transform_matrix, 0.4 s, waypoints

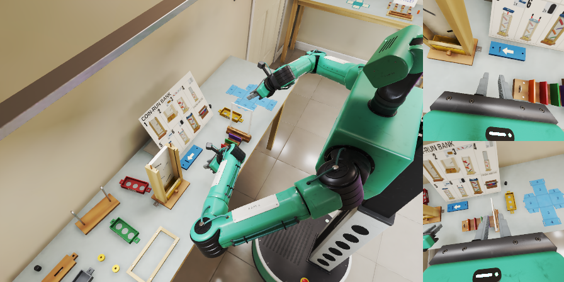R 527 -152 1091, 62 0 -78, 0 -100 0, 22. L 567 171 894, 62 1 -78, 1 -100 0, 23. Base. Camera 178 753 1936, 33 -53 -78, -85 -53 -1
right matrix: 0.782 0.001 0.623 0.527 0.001 -1.000 0.000 -0.152 0.623 0.001 -0.782 1.091; gripper: 0.022
left matrix: 0.785 0.015 0.620 0.567 0.009 -1.000 0.012 0.171 0.620 -0.004 -0.785 0.894; gripper: 0.023
base: 0.000 0.000 0.000

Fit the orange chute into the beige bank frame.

right matrix: 0.782 0.001 0.623 0.527 0.001 -1.000 0.001 -0.153 0.623 0.000 -0.782 1.091
left matrix: 0.796 0.015 0.605 0.560 0.008 -1.000 0.014 0.052 0.605 -0.006 -0.796 0.888
